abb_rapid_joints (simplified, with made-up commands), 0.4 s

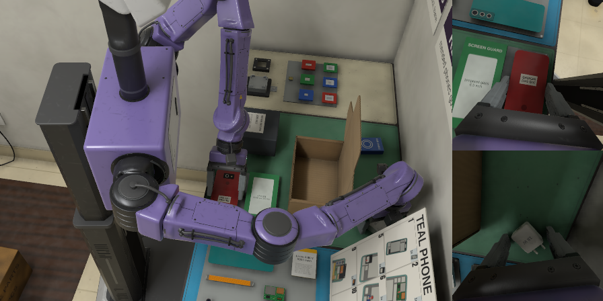R joints 86 20 88 52 -56 -101 139, 647 -153 18, -1 7 -100, 97 23 0, 74. L joints 142 1 46 136 -2 -2 119, 254 -56 29, -8 -49 -87, -99 16 0, 73. Torso joints 739. Base. Camera 257 -795 1107, 0 63 -77, 100 0 0
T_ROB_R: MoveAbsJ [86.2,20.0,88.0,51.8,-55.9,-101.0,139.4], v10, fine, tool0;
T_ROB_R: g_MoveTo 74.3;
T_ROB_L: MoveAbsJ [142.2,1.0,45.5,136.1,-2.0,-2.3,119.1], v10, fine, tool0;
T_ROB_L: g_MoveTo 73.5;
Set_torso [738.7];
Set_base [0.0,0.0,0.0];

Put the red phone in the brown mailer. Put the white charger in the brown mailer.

T_ROB_R: MoveAbsJ [85.8,18.6,88.9,49.4,-55.1,-103.4,118.8], v30, fine, tool0;
T_ROB_L: MoveAbsJ [142.2,1.0,45.5,136.0,-1.9,-2.4,119.1], v10, fine, tool0;
T_ROB_L: g_MoveTo 63.7;
